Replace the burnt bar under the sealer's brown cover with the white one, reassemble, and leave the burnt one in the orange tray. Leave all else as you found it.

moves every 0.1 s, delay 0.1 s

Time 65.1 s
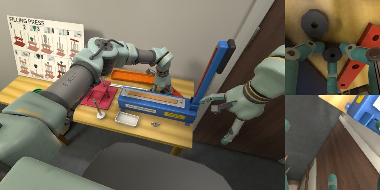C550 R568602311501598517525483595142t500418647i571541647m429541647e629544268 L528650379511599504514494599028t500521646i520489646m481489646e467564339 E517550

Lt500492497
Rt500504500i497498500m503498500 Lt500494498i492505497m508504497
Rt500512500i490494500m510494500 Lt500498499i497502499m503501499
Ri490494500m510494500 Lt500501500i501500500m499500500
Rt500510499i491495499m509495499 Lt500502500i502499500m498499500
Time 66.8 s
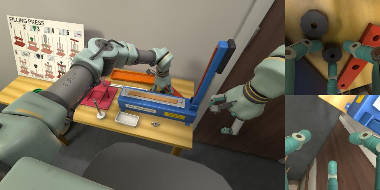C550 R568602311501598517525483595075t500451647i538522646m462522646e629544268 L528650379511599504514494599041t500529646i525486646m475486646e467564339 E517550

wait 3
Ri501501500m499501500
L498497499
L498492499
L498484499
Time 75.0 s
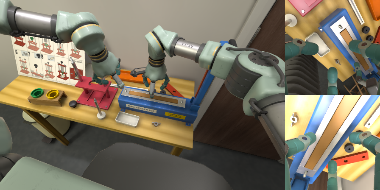C550 R513621359500600500525500597062t500461647i534519647m466519647e563555309 L472601352515596522531475591050t500535637i528484633m472484633e398527321 E517550

Rt500498500i501501500m499501500 Lt500500499
Rt500490500i508505500m492505500 Lt500498497i499501499m501500499
Rt500489500i509505500m491505500 Lt500496498i495503498m505503498
Rt500492500 Lt500499499i501500500m500500501
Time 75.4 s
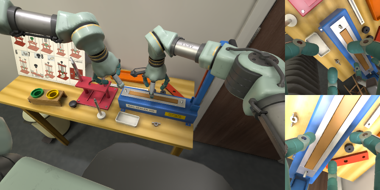C550 R513621359500600500525500597072t500456647i538522647m462522647e563555309 L472601352515596522531475591047t500532635i527484632m473484632e398527321 E517550

Lt500500498i502499501m498499501
hold
hold
R501502498
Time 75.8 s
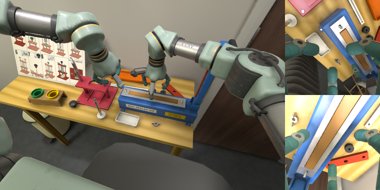C550 R513621359500600500525500597082t500450647i543524647m457524647e563555309 L472601352515596522531475591048t500532633i528484633m472484633e398527321 E517550

R503507498
R504514497
R505519497
R504521498
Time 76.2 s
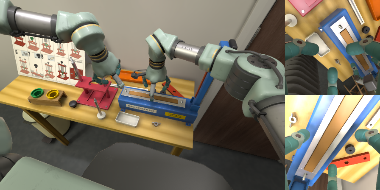C550 R514624359500600500525500597082t500450647i543524647m457524647e564557309 L472601352515596522531475591048t500532633i528484633m472484633e398527321 E517550

R503520498
R502515498
R501510498
R501505498
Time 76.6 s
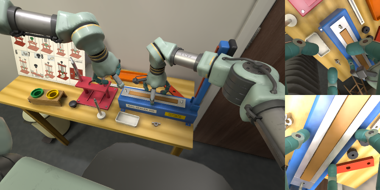C550 R515631359500600500525500597082t500450647i543524647m457524647e564561308 L472602352515596522531475591048t500532633i528484633m472484633e398527321 E517550

hold
hold
Rt500506500i495497500m505497500
Rt500501500i498499500m502499500
Rt500505499i493496499m507497499
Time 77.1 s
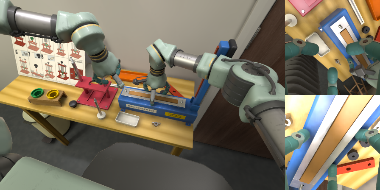C550 R515632359500600501525499597079t500453647i542524647m458524646e564562308 L472601353515596522531475591048t500532633i528484633m472484633e398527321 E517550

Rt500508499i488494499m512494499
Rt500508499i489494499m512494499
Rt500509499i489494499m510494499
Rt500509498i490494498m509494498
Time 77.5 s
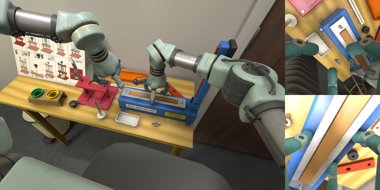C550 R515632359500600501525499597068t500457646i536521646m465521646e564562308 L472601353515596522531475591048t500532633i528484633m472484633e398527321 E517550

Ri490493498
hold
Rt500509499m508494499
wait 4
R501497498
R501495498
R501493498i492492498m508493498
R500491498
R500490498
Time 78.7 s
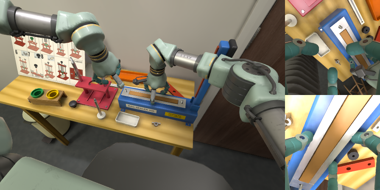C550 R515631359500600500525500597067t500457647i536521646m465521646e564561308 L472602352515597522531475591048t500532633i528484633m472484633e398527321 E517550

R500491498
R501493498
R501495498
Rm507493498
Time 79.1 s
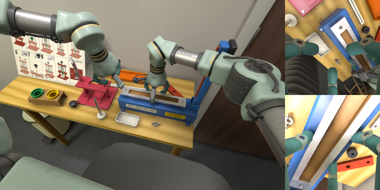C550 R515629359500600500525500597067t500457647i536521646m465521646e564560308 L472601352515596522531475591048t500532633i528484633m472484633e398527321 E517550

hold
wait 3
R502498498
hold
hold
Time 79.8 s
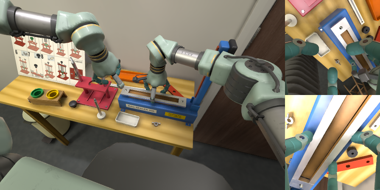C550 R515628358500600500525500597067t500457647i536520646m465521646e565560308 L472601352515596522531475591048t500532633i528484633m472484633e398527321 E517550

hold
R501494498
R501491498i493492498m506492498
R501487498
R501486498
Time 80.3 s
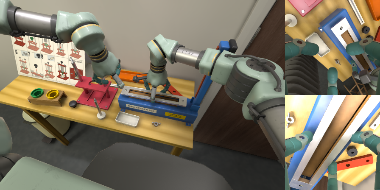C550 R515627358500600500525500597067t500457647i536520646m465520646e565559308 L472602352515596522531475591048t500532633i528484633m472484633e398527321 E517550

R501485498
R501486498
R501486498
R501488498
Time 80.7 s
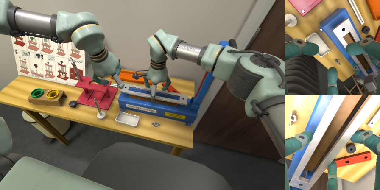C550 R515622359500600500525500597067t500456647i536520646m465520646e565555309 L472601352515596522531475591048t500532633i528484633m472484633e398527321 E517550

R501491498
hold
hold
hold
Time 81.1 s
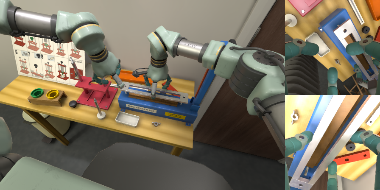C550 R515621358500600500525500597067t500456647i536520646m465520646e565554309 L472602352515596522531475591048t500532633i528484633m472484633e398527321 E517550

R500496494
R500493489
R501488481
R503484475e515496498
R506481468
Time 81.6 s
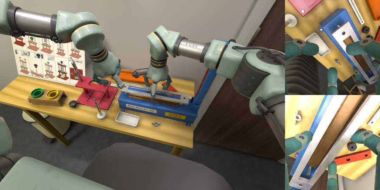C550 R515619355500600500525500597067t500456647i536520646m465520646e570553308 L472602352515596522531475591048t500532633i528484633m472484633e398527321 E517550

R511481464m505493499
R517481463
R523483464
R529485467
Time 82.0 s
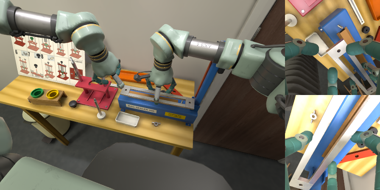C550 R518613345500600501525499597067t500456647i536520646m464520646e577551306 L472601352515596522531475591048t500532633i528484633m472484633e398527321 E517550

R533488470499500500500
R536491473
R538492476
R540493478e537500481
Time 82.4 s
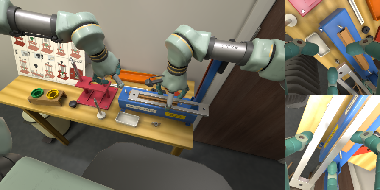C550 R530609334500600500525500597068t500456647i536520646m464520646e594547300 L472601353515596522531475591048t500532633i528484633m472484633e398527321 E517550

R541494479e537501479
R541494480e536498477
R541494480e534497476
R541494481
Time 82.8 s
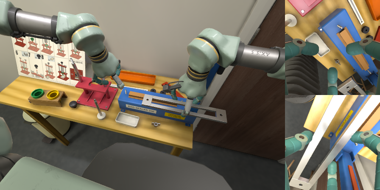C550 R542609328500600500525500597068t500456647i536520646m464520646e604548294 L472602353515596522531474591048t500532633i528484633m472484633e398527321 E517550

R541493481
R542493482
R542493483
R543492484
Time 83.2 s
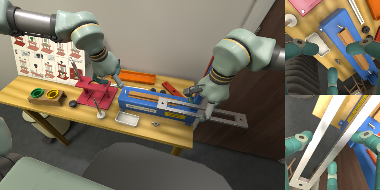C550 R558606321500600500525500597067t500456647i536520646m464520646e619545281 L472601353515596522531475591048t500532633i528484633m472484633e397527321 E517550

R542493485
R543493486
R542493487i494493499
R543493487
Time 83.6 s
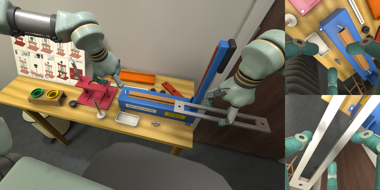C550 R570604317500600500525500597067t500456647i536520646m464520646e626543273 L472601353515596522531475591048t500532633i528484633m472484633e397527321 E517550

R542494487
R539494488
R534494490
R526495492
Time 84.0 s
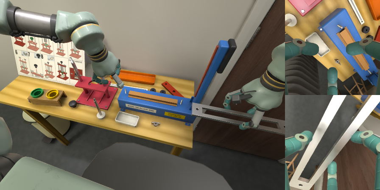C550 R586602313500600500525500597068t500456647i536520646m464520646e634542259 L472601353515596522531475591048t500532633i528484633m472484633e397527322 E517550

R518496494 L500499499
R509497497 L506501499499500500500
L513504500498499501500
R500498499 L527509501497499502500
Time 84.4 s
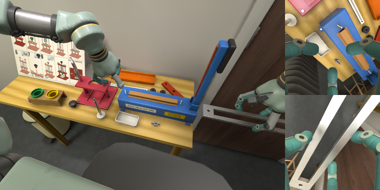C550 R593601311500600500525500597068t500456647i536520646m464520646e636541255 L473602353515597521531475592048t500532633i528484633m472484633e399527323 E517550

L539514502496498503500
L550519502494498504500
L556522502492497505500
L559525502491496505500
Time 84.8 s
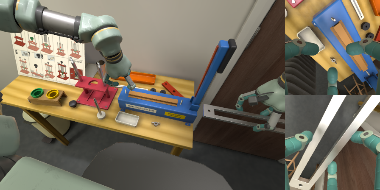C550 R593601311500600500525500597068t500456647i536520646m464520646e636541255 L486607354510598516530482594048t500532633i528484633m472484633e417528333 E517550

L558527502491496505500e576515524
L552529502492497505500e569519518
L543531502494498504500
L530532501495498503500
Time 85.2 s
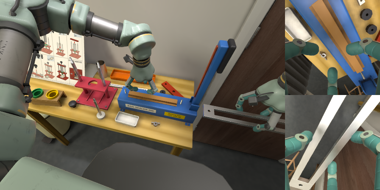C550 R592602311500600500525500597068t500456647i536520646m464520646e635541255 L505617354503600505527494596048t500532633i528484633m472484633e441533340 E517550

L518532500496498502500
L508528500
L502525500499499501500
L499521500
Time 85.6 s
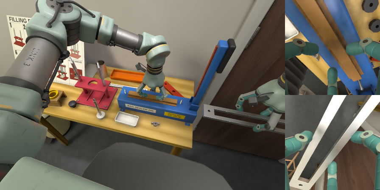C550 R592602311500600500525500597068t500456647i536520646m464520646e635541255 L512627355500600500525500597048t500532633i528484633m472484633e448540341 E517550

R499498499 L498517499500500500500
L498510499
hold
hold
